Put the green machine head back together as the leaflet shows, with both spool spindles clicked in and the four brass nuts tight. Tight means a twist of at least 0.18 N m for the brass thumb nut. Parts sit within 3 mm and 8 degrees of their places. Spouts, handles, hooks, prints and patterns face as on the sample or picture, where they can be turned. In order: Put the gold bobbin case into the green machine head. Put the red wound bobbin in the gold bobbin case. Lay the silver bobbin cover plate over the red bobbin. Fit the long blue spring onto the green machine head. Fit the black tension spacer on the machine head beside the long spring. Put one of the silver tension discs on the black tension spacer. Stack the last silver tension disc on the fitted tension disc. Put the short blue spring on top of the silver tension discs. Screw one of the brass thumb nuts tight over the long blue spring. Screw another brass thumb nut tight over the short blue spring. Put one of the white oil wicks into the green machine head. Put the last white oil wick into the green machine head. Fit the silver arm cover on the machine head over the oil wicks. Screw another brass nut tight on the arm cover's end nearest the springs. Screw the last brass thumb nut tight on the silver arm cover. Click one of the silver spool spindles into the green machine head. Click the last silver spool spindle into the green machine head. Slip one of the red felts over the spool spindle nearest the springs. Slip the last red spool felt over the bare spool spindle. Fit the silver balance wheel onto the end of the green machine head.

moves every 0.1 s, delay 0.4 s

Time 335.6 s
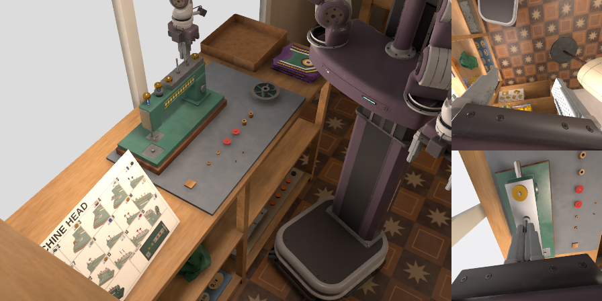C547 R465740585499600500583501445005e515635577 L615703421500600500560500420094e632612479

hold
R501498499500500500512
hold
hold
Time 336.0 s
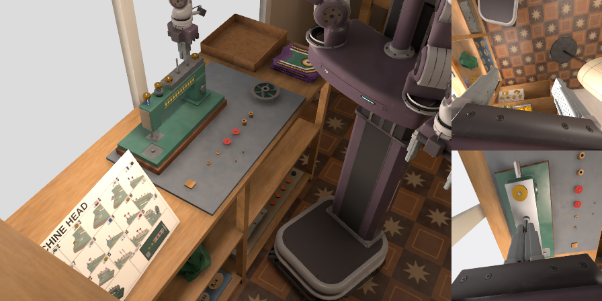C547 R465740585500600500583500445005e515635577 L614703421500600499560499420094e632612479

R502499500
R502497501
R502492501
R502485500
R502478499
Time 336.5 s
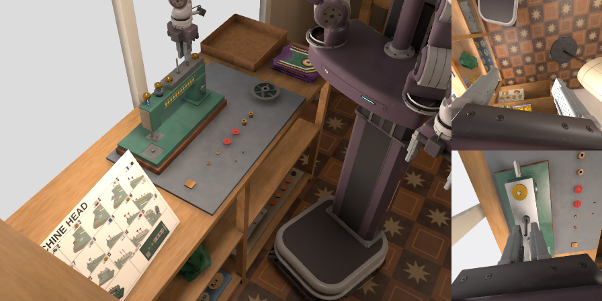C547 R465740585500600500583500445017e515635577 L614703421500600499560500420094e632612479

R506478496500500500528
R512484491
R519492485
R525499478
